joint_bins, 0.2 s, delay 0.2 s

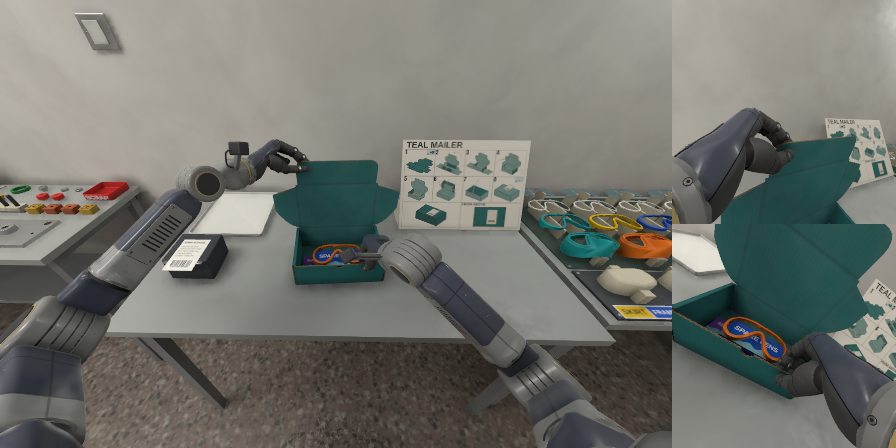R joints 36 49 -65 110 22 -85 48, 528 -96 70, 17 14 -98, 98 1 17, 0, tips 14 41 124, 23 53 125, 1 53 125, -10 40 59, -21 40 53. L joints 37 75 -62 78 85 -31 31, 673 56 281, 27 -82 -50, -88 0 -47, 0, tips 16 -41 124, 23 -56 126, 6 -51 124, -10 -41 58, -21 -40 53. Torso joints 415. Base. Head -2 38. Camera 119 -3 538, 78 -3 -62, -4 -100 0

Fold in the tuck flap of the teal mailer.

128 128 128 128 128 128 128 0 128 128 128 128 128 128 128 128 128 127 129 128 128 129 127 130 117 129 134 130 139 106 0 127 128 129 128 129 128 128 128 128 127 127 127 128 128 128 128 128 128 128 128 128
